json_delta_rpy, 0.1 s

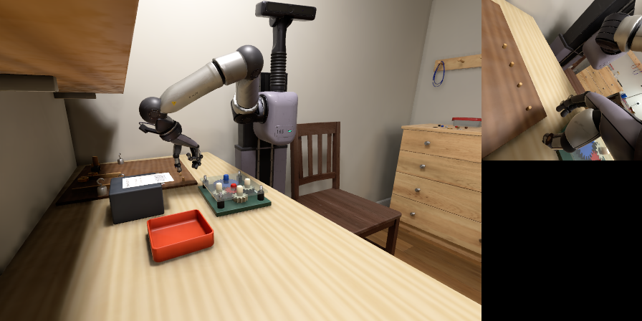R 253 -417 848, 0 0 -100, -44 90 0, 41, tips 13 12 104, 20 66 105, 5 66 105, -8 34 56. Base. Camera 945 -478 1043, -92 32 -25, 33 95 0

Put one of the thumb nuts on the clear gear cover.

{"arm": {"position": {"x": -6.2, "y": -5.1, "z": -0.3}, "rotation": {"roll": 0.0, "pitch": 0.0, "yaw": -4.0}}}
